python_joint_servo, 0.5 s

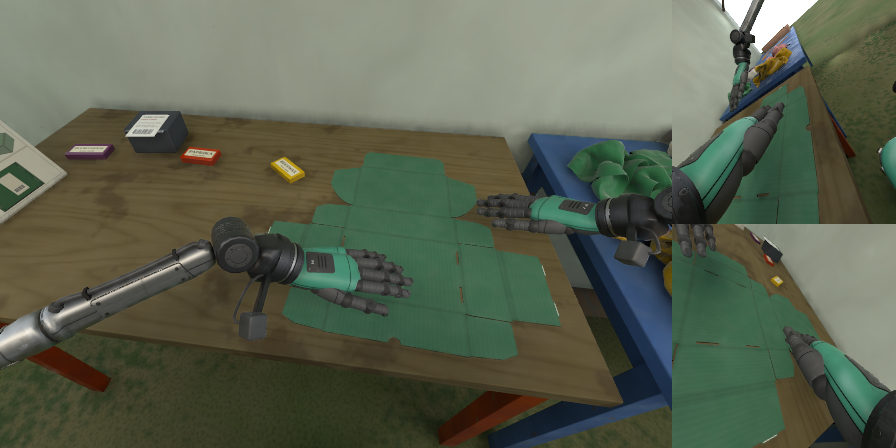R joints 41 84 -52 98 115 -35 -48, 492 -369 841, 11 9 -99, 75 64 14, 28, tips 55 104 75, 27 141 100, 5 153 102, -18 145 97, -40 120 88. L joints 48 41 -64 114 76 -50 -29, 381 -31 830, 2 -21 -98, -9 97 -21, 30, tips 55 -104 74, 27 -143 97, 4 -154 102, -18 -145 97, -40 -123 85. Torso joints 242. Base. Head -2 40. Camera 139 -3 1293, 68 -3 -73, -3 -100 0
right.servo_j([0.707, 1.461, -0.909, 1.709, 2.014, -0.614, -0.840])
right.gripper.move(0.028)
right.move_thumb(0.055, 0.104, 0.075)
right.move_index(0.027, 0.141, 0.100)
right.move_middle(0.005, 0.153, 0.102)
right.move_ring(-0.018, 0.145, 0.097)
right.move_little(-0.040, 0.120, 0.088)
left.servo_j([0.836, 0.721, -1.114, 1.991, 1.324, -0.871, -0.511])
left.gripper.move(0.030)
left.move_thumb(0.055, -0.104, 0.074)
left.move_index(0.027, -0.143, 0.097)
left.move_middle(0.004, -0.154, 0.102)
left.move_ring(-0.018, -0.145, 0.097)
left.move_little(-0.040, -0.123, 0.085)
torso.move(0.242)
base.move(0.000, 0.000, 0.000)
head.move(-0.035, 0.697)

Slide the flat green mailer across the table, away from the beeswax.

right.servo_j([0.638, 1.365, -0.924, 1.593, 2.053, -0.566, -0.976])
right.move_thumb(0.056, 0.103, 0.074)
right.move_index(0.027, 0.143, 0.097)
right.move_little(-0.040, 0.122, 0.085)
left.servo_j([0.768, 0.671, -1.158, 1.875, 1.297, -0.791, -0.612])
left.gripper.move(0.029)
